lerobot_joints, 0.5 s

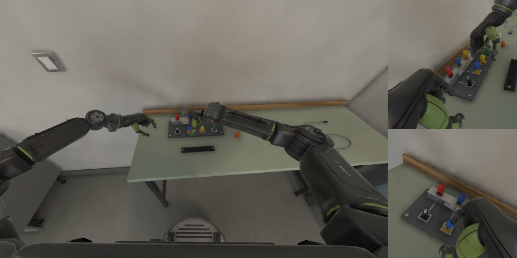R joints 68 24 -80 92 45 -60 71, 546 20 82, -6 30 -95, 99 14 -1, 30, tips 15 15 125, 15 77 125, 6 43 74, -10 40 66, -21 39 60. L joints 57 62 -71 91 121 -35 -32, 520 220 93, 0 -45 -89, -77 57 -29, 22, tips 15 -21 124, 15 -73 125, 6 -44 74, -10 -40 66, -21 -39 60. Torso joints 473. Base. Camera 102 2 579, 66 0 -75, 1 -100 0
{"right_j1.pos": 68.4, "right_j2.pos": 23.8, "right_j3.pos": -79.9, "right_j4.pos": 92.4, "right_j5.pos": 44.6, "right_j6.pos": -60.4, "right_j7.pos": 70.9, "right_grip.pos": 31, "right_thumb_x.pos": 14.7, "right_thumb_y.pos": 15.1, "right_thumb_z.pos": 124.7, "right_index_x.pos": 15.0, "right_index_y.pos": 76.8, "right_index_z.pos": 125.0, "right_middle_x.pos": 6.1, "right_middle_y.pos": 43.4, "right_middle_z.pos": 74.2, "right_ring_x.pos": -9.7, "right_ring_y.pos": 40.1, "right_ring_z.pos": 66.1, "right_little_x.pos": -21.4, "right_little_y.pos": 39.2, "right_little_z.pos": 59.6, "left_j1.pos": 57.3, "left_j2.pos": 62.3, "left_j3.pos": -70.6, "left_j4.pos": 90.8, "left_j5.pos": 120.6, "left_j6.pos": -35.5, "left_j7.pos": -32.5, "left_grip.pos": 23, "left_thumb_x.pos": 14.9, "left_thumb_y.pos": -20.9, "left_thumb_z.pos": 124.0, "left_index_x.pos": 15.0, "left_index_y.pos": -72.8, "left_index_z.pos": 125.0, "left_middle_x.pos": 6.4, "left_middle_y.pos": -43.5, "left_middle_z.pos": 74.2, "left_ring_x.pos": -10.1, "left_ring_y.pos": -40.3, "left_ring_z.pos": 65.9, "left_little_x.pos": -21.1, "left_little_y.pos": -38.7, "left_little_z.pos": 59.9, "t1.pos": 472.9, "forward.pos": 0.0, "left.pos": 0.0, "turn_left.pos": 0.0}

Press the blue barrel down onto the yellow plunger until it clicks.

{"right_j1.pos": 68.3, "right_j2.pos": 23.6, "right_j3.pos": -80.0, "right_j4.pos": 92.0, "right_j5.pos": 44.9, "right_j6.pos": -60.3, "right_j7.pos": 70.6, "right_grip.pos": 33, "right_thumb_x.pos": 14.7, "right_thumb_y.pos": 15.2, "right_thumb_z.pos": 124.8, "right_index_x.pos": 15.0, "right_index_y.pos": 79.7, "right_index_z.pos": 126.0, "right_middle_x.pos": 6.6, "right_middle_y.pos": 43.7, "right_middle_z.pos": 74.2, "right_ring_x.pos": -9.7, "right_ring_y.pos": 40.1, "right_ring_z.pos": 66.2, "right_little_x.pos": -21.2, "right_little_y.pos": 39.3, "right_little_z.pos": 59.6, "left_j1.pos": 57.3, "left_j2.pos": 62.3, "left_j3.pos": -70.6, "left_j4.pos": 90.8, "left_j5.pos": 120.6, "left_j6.pos": -35.5, "left_j7.pos": -32.5, "left_grip.pos": 23, "left_thumb_x.pos": 14.7, "left_thumb_y.pos": -21.0, "left_thumb_z.pos": 124.0, "left_index_x.pos": 14.9, "left_index_y.pos": -72.6, "left_index_z.pos": 124.9, "left_middle_x.pos": 6.4, "left_middle_y.pos": -43.6, "left_middle_z.pos": 74.4, "left_ring_x.pos": -10.1, "left_ring_y.pos": -40.6, "left_ring_z.pos": 65.1, "left_little_x.pos": -20.8, "left_little_y.pos": -38.5, "left_little_z.pos": 59.9, "t1.pos": 472.8, "forward.pos": 0.0, "left.pos": 0.0, "turn_left.pos": 0.0}
